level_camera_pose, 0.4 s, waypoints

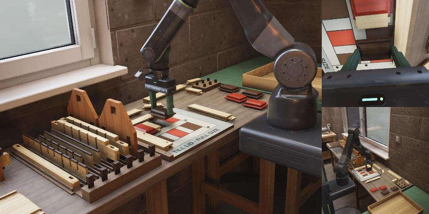R -25 486 1292, 0 100 0, -71 0 70, 71. Base. Camera 1359, -2 35 94, 100 6 0
R494622573500600500429500570071 B500500500

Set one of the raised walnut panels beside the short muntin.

R492621570500600500429500570061
